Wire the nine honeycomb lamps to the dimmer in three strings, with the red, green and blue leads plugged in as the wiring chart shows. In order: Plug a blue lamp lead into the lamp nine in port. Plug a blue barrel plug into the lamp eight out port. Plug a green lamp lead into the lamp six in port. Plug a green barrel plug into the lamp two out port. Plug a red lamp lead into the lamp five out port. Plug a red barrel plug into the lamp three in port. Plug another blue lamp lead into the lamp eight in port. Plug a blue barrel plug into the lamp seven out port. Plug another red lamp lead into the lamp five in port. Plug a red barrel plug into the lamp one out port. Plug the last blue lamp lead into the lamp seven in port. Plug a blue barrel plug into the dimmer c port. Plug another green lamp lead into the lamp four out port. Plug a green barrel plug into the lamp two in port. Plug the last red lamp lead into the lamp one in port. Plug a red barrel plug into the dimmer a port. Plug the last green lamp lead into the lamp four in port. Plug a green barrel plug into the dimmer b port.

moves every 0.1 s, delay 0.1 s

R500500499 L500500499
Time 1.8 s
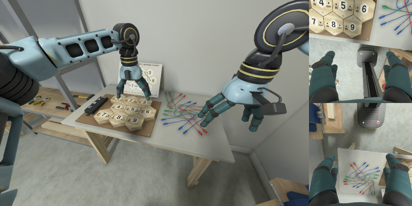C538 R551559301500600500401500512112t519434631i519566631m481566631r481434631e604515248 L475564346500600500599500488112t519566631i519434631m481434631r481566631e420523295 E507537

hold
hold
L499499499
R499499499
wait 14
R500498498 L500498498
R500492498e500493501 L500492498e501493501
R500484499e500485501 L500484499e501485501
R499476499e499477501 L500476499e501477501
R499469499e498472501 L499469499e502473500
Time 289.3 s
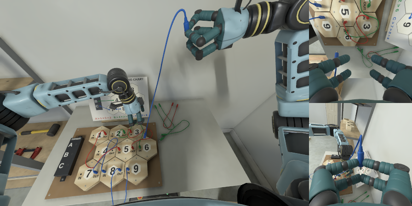C549 R516525327407530521512471595005t519490608i519511608m481505607r481495607e603570286 L480606320522598502492500600040t519528612i519472612m481472612r481528612e399553285 E495548

hold
hold
hold
hold
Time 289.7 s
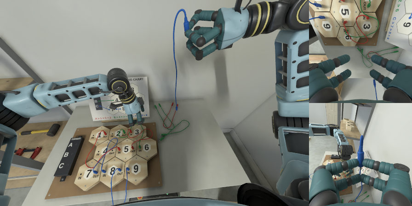C549 R516525327407530521512471595005t519490608i519511608m481505607r481495607e602570286 L480606320522598502492500600040t519528612i519472612m481472612r481528612e399553285 E495548

hold
hold
hold
hold
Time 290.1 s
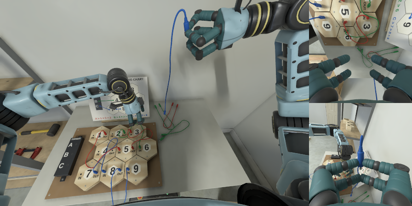C549 R516525327407530521512471595005t519490608i519511608m481505607r481495607e603570286 L480606320522598502492500600040t519528612i519472612m481472612r481528612e399553285 E495548

hold
hold
hold
hold
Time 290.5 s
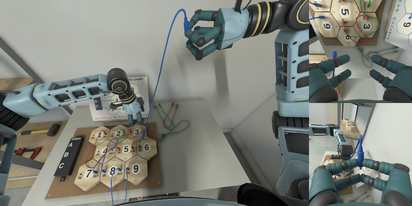C549 R516525327407530521512471595005t519490608i519511608m481505607r481495607e603570286 L480606320522598502492500600040t519528612i519472612m481472612r481528612e399553285 E495548

hold
hold
hold
hold
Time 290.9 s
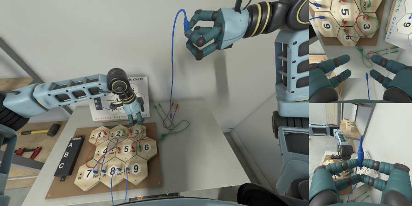C549 R516525327407530521512471595005t519490608i519511608m481505607r481495607e602570286 L480606320522598502492500600040t519528612i519472612m481472612r481528612e399553285 E495548

hold
hold
hold
R500499500
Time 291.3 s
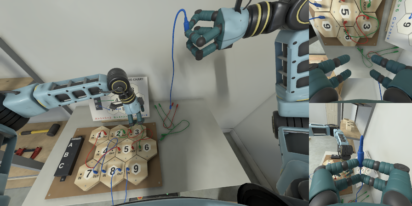C549 R516525327407530521512471595005t519490608i519511608m481505607r481495607e602570286 L480606320522598502492500600040t519528612i519472612m481472612r481528612e399553285 E495548

R499499500
R490500492
R479500481
R473499470
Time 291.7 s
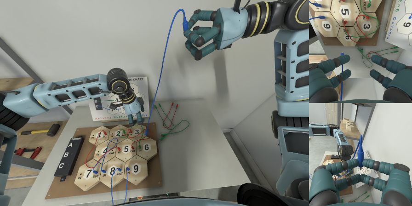C549 R515525326407530521512471595005t519490608i519511608m481505607r481495607e602569286 L480606320522598502492500600040t519528612i519472612m481472612r481528612e399553285 E495548

R476499467
R497499484
R520500507
R536500529
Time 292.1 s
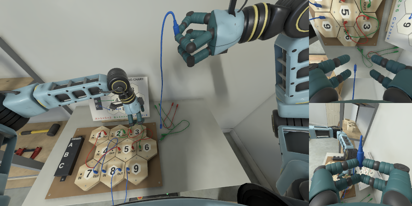C549 R510525319407530522513471595005t519490608i519511608m481505607r481495607e602569287 L480606320522598502492500600040t519528612i519472612m481472612r481528612e400553285 E495548

R537500538
R521500528
R502500511
R490499496
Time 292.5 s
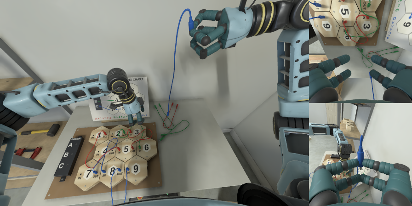C549 R519525329407530521512471595005t519490608i519511608m481505607r481495607e602570285 L480606320522598502492500600040t519528612i519472612m481472612r481528612e399553285 E495548

R487499489
R491499490
hold
hold
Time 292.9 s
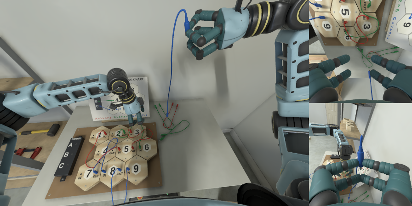C549 R517525327407530521512471595005t519490608i519511608m481505607r481495607e603570286 L480606320522598502492500600040t519528612i519472612m481472612r481528612e399553285 E495548

hold
hold
hold
hold
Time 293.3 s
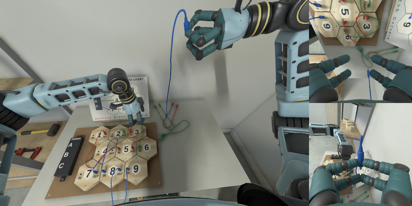C549 R517525327407530521512471595005t519490608i519511608m481505607r481495607e602570286 L480606320522598502492500600040t519528612i519472612m481472612r481528612e399553285 E495548

hold
hold
hold
hold
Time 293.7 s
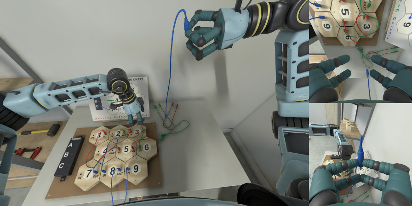C549 R517525327407530521512471595005t519490608i519511608m481505607r481495607e602570286 L480606320522598502492500600040t519528612i519472612m481472612r481528612e399553285 E495548

R499499498
hold
hold
hold
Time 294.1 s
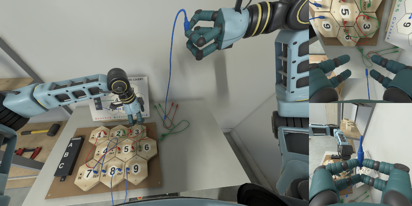C549 R517525327407530521512471595005t519490608i519511608m481505607r481495607e602570286 L480606320522598502492500600040t519528612i519472612m481472612r481528612e399553285 E495548

hold
hold
hold
hold
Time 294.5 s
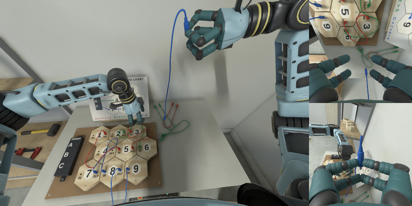C549 R516525327407530521512471595005t519490608i519511608m481505607r481495607e602570286 L480606320522598502492500600040t519528612i519472612m481472612r481528612e399553285 E495548

hold
hold
hold
hold
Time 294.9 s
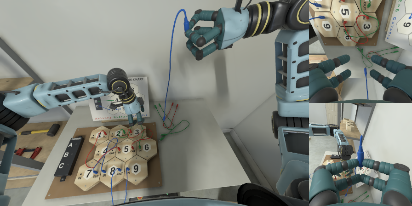C549 R516525327407530521512471595005t519490608i519511608m481505607r481495607e602570286 L480606320522598502492500600040t519528612i519472612m481472612r481528612e399553285 E495548

hold
hold
hold
hold
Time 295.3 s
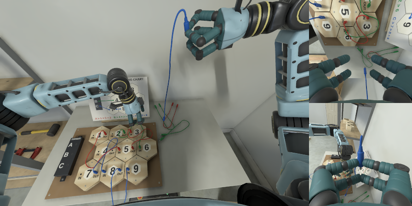C549 R516525327407530521512471595005t519490608i519511608m481505607r481495607e602570286 L480606320522598502492500600040t519528612i519472612m481472612r481528612e399553285 E495548

hold
hold
L505504501t500499499i500501499m500501499r500499499
L513509504t500495498i500504498m500504498r500496498
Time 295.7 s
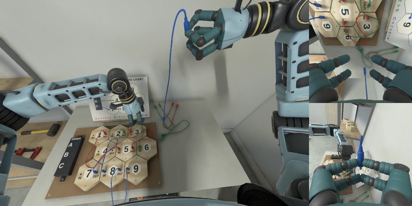C549 R516525327407530521512471595005t519490608i519511608m481505607r481495607e602570286 L480606320522598502492500600040t519528612i519472612m481472612r481528612e399553285 E495548

L524518507500500499500t500497499i500505498m500505498r500495498
L533524510t500498498i500502498m500502498r500498498
L538528512t500499498i500502498m500502498r500498498
L538528512i500502499m500504499
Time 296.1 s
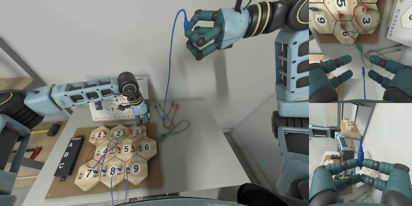C549 R516525327407530521512471595005t519490608i519511608m481505607r481495607e602570286 L489612323522597501492500600032t519524610i519476610m481476610r481524610e405555289 E495548

L532524509t500496499i500504499r500496499
L525518507t500497499i500505498m500504498r500495498
L516511504t500493496i500510494m500509495r500489494
L508506502t500498499i500503499m500503499r500497499
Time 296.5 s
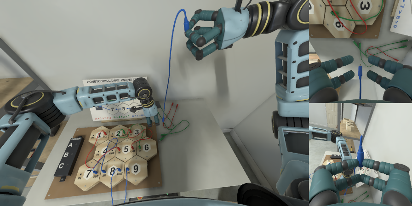C549 R516525327407530521512471595005t519490608i519511608m481505607r481495607e602570286 L500620326522598501492500600022t519520608i519482607m481482607r481518607e418560294 E495548

Lt500500502i500498502m500498502r500502502
L501501499t500502502r500504503
hold
hold
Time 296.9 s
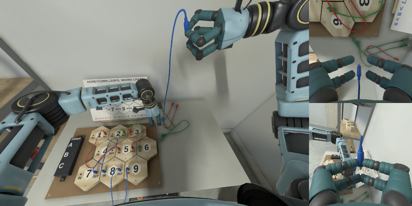C549 R516525327407530521512471595005t519490608i519511608m481505607r481495607e602570286 L501621327522597502492500600023t519520609i519481609m481481609r481519609e419560294 E495548

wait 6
L503499498499500502500
L507499497498500504500
L511499497498499504500
L513499497t500495500i500505500m500505500r500495500
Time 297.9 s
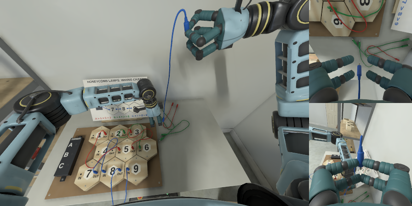C549 R516525327407530521512471595005t519490608i519511608m481505607r481495607e602570286 L502621326521598501492501600024t519520609i519480609m481480609r481520609e421560295 E495548

L512499498
L508499499t500495500i500505500m500505500r500495500
L504499499t500495500i500505500m500505500r500495500
Lt500495500i500505500m500505500r500495500
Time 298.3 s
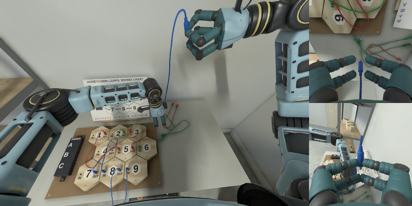C549 R516525327407530521512471595005t519490608i519511608m481505607r481495607e602570286 L506621326518598500491502600014t519515609i519485609m481485609r481515609e426560296 E495548

Lt500495500i500505500m500505500r500495500
Lt500495500i500505500m500505500r500495500
Lt500495500i500505500m500505500r500495500
Lt500495500i500505500m500501500r500500501
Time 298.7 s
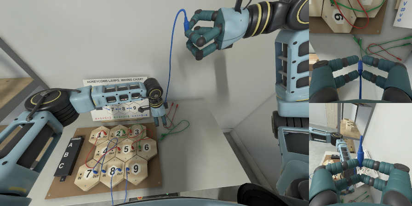C549 R516525327407530521512471595005t519490608i519511608m481505607r481495607e602570286 L506621326518598500491502600003t519509609i519490609m481490609r481510609e426560296 E495548

Lt500495500i500505500m500500499r500501499
Lt500495500i500505500r500501499
Lt500495499i500506499m500500499r500500499
Li500507499
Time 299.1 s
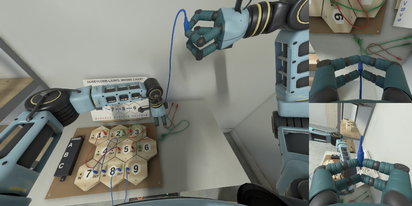C549 R516525327407530521512471595005t519490608i519511608m481505607r481495607e602570286 L506621326519598500491502600000t519505611i519493611m481490609r481510609e426560296 E495548

Lt500497496i500505495m500503498r500497498
Lt500496495i500507493m500506497r500495497
Lt500498497i500504495m500503499r500497499
Lt500496496i500506494m500505497r500495497
Lt500493495i500509493m500507495r500493495
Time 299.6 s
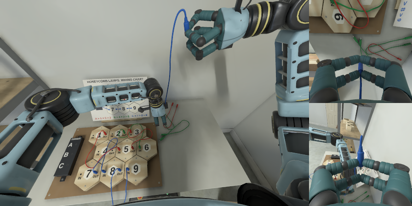C549 R516525327407530521512471595005t519490608i519511608m481505607r481495607e602570286 L506621326519598500491502600000t519505610i519493610m481491609r481509609e426560296 E495548

hold
hold
Lt500494496 B499500500
B490500500
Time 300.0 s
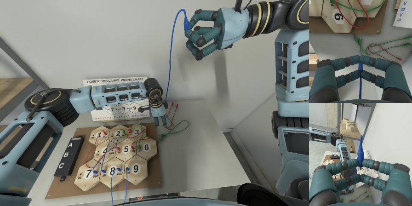C549 R516525327407530521512471595005t519490608i519511608m481505607r481495607e602570286 L506621326519598500491502600000t519504609i519494610m481492609r481509608e426560296 E495548

B475501500
B462501500
L500496492 B457501500
B462501500
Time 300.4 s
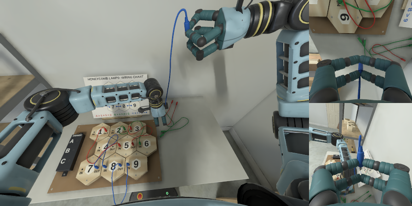C549 R516525325407530521512471595005t519490608i519511608m481505607r481495607e603569282 L506621324519598500491502600000t519504609i519494610m481492609r481509608e426559291 E495548

B476501500
hold
hold
hold
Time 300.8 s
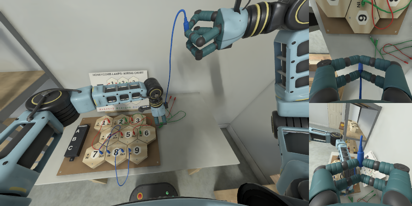C548 R516524328407530522512470595005t519490608i519511608m481505607r481495607e602570290 L506621328518598501491501600000t519504609i519494610m481492609r481509608e426560299 E495548

hold
hold
hold
hold
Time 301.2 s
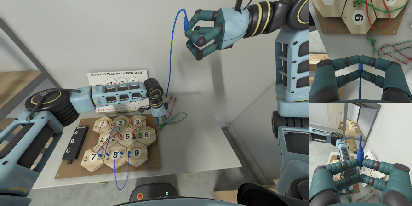C549 R516524326407530521512471595005t519490608i519511608m481505607r481495607e602570286 L506621326519598500491502600000t519504609i519494610m481492609r481509608e426559296 E495548

hold
hold
hold
hold
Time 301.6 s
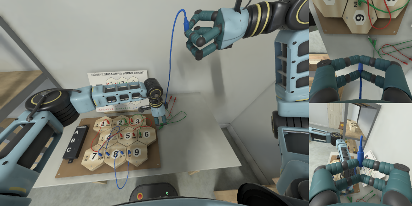C549 R516525327407530521512471595005t519490608i519511608m481505607r481495607e602570286 L506621326519598500491502600000t519504609i519494610m481492609r481509608e426560296 E495548

hold
hold
hold
R493508499500499500500 L490498497500496500500
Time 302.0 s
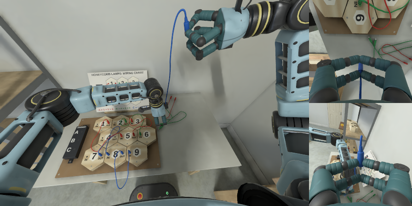C549 R516525327407530521512471595005t519490608i519511608m481505607r481495607e602570286 L506621326519598500491502600000t519504609i519494610m481492609r481509608e426560296 E495548

R487518498500497500500 L478497493500492500500
R476534497500494500500 L459495487501488500500
R466548497500492500500 L444495481501486500500
R460558497500491500500 L433496476500485500500
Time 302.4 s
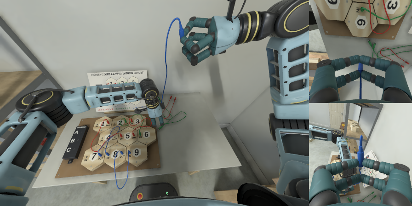C549 R512532327406530517508471595005t519490608i519511608m481505607r481495607e600575286 L498620324518598503482501598000t519504609i519494610m481492609r481509608e414558293 E495548

R459562497500492500500 L429497473500486500500
R460563497500492500500 L429498472500487501500
R461563497500492500500 L430500471500488501500
R461564497500493500500 L430501471499489501500
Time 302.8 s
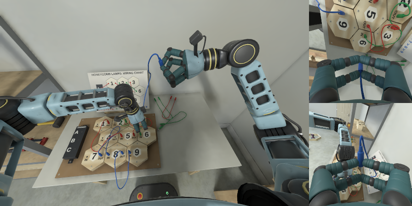C549 R500550326405529509500471596005t519490608i519511608m481505607r481495607e597584284 L478619317518598506468500595000t519504609i519494610m481492609r481509608e398558284 E495548

R462565498500493500500 L430503471499490500500
R463565498501493500500 L429504471499490500500
R464566498501493500500 L430506471499490500500
R466566497500494500500 L430508471500489501500
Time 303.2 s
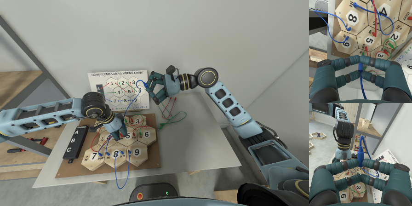C549 R487572326404529501492471595005t519490608i519511608m481505607r481495607e590594282 L455620308518598509456500590000t519504609i519494610m481492609r481509608e380557264 E495548

R468567498500494500500 L431510471500489501500
R470568498500494500500 L432513470500489501500
R471568498500494500500 L433516471500489500500
R473569498500493500500 L434521471500488500500
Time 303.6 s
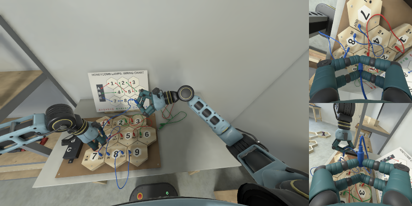C549 R475597326404528492484471594005t519490608i519511608m481505607r481495607e579605279 L429624298517598512444500583000t519504609i519494610m481492609r481509608e370556232 E495548

R475568498500494500500e479510496 L436526473500487500500e504495439
R481557498500495500500e475510497 L441535475500485500500
R488543498501496500500 L450542478501485499500
R495525498 L466542483501487499500
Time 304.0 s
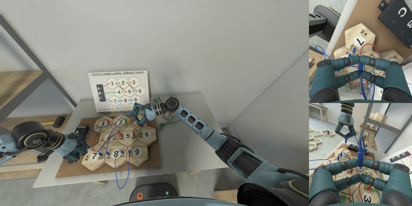C549 R467619326405527485477471593005t519490608i519511608m481505607r481495607e570609278 L408634290516598515432501573000t519504609i519494610m481492609r481509608e372554214 E495548

R499511499 L480534489500490500500
L492521494500493501500
L498510498
hold
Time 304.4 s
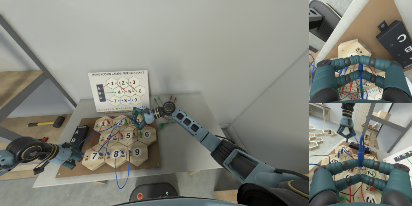C549 R466623325405527484476470592005t519490608i519511608m481505607r481495607e569609277 L401644287516597516424501565000t519504609i519494610m481492609r481509608e372554213 E495548

hold
hold
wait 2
R502499500 L502498500
R503499500 L503498500
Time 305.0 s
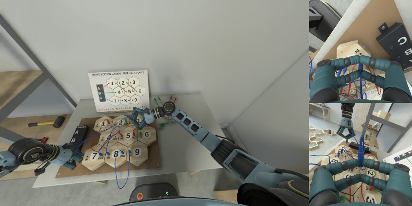C549 R466623325405527484476470592005t519490608i519511608m481505607r481495607e569609277 L401645287515597517423501564000t519504609i519494610m481492609r481509608e372554214 E495548

hold
hold
hold
L502506500501500499500
L502512500501500498500
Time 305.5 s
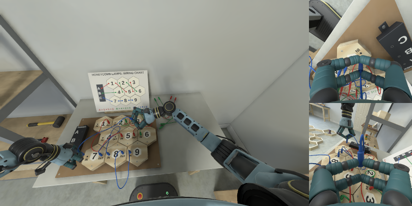C549 R466623325405527484476470592005t519490608i519511608m481505607r481495607e569609277 L401645287515597517423500564000t519504609i519494610m481492609r481509608e372554214 E495548

L502516500
L501516500
L501513499
L501509499
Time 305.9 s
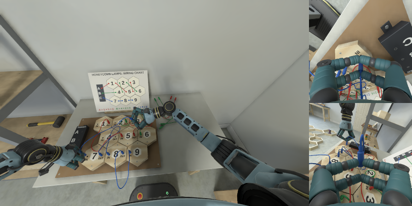C549 R466623325405527484476470592005t519490608i519511608m481505607r481495607e569609277 L402650287517597517423501564000t519504609i519494610m481492609r481509608e371555217 E495548

L501506499
L502505499
L502505499
L501506499
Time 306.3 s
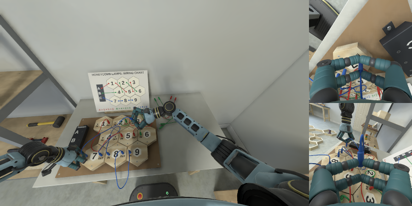C549 R466623325405527484476470592005t519490608i519511608m481505607r481495607e569609277 L402653287517597517423501564000t519504609i519494610m481492609r481509608e371556219 E495548

L501507499
L500510499500500500500
L500512499
L500513499r500494497
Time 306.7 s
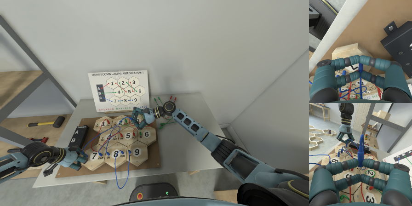C549 R466623326405527484476470592005t519490608i519511608m481505607r481495607e569609277 L402655288517597518423501564000t519504609i519494610m481492607r481509607e370556220 E495548

L500513498
hold
L501505499m500506499
L501500499t500496498i500506496m500503501r500497502
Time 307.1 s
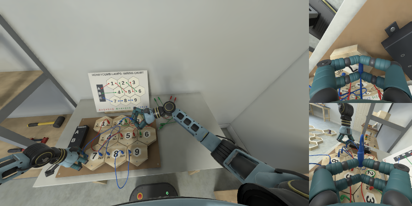C549 R466623326405527484476470592005t519490608i519511608m481505607r481495607e569609278 L401657288517597519423501564000t519504609i519494610m481492605r481509605e370556221 E495548

L501496499r500496502
L501494499t500495497i500507495m500504500r500496501
L501494499t500495496i500508494r500495499
Lt500494496i500509494m500506497r500494497
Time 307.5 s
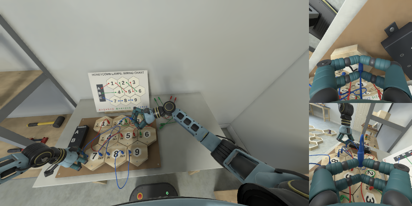C549 R466623326405527484476470592005t519490608i519511608m481505607r481495607e569609277 L402655287517597518423502564000t519504610i519493610m481492608r481509608e371556220 E495548

Li500509494m500507496
Lt500494495i500510493m500507495r500493495
hold
Lr500493495
Lt500496497i500507494m500505496r500495496
Lt500504499i500499497m500498498r500501498
Lt500512500i500490499m500491500r500509500
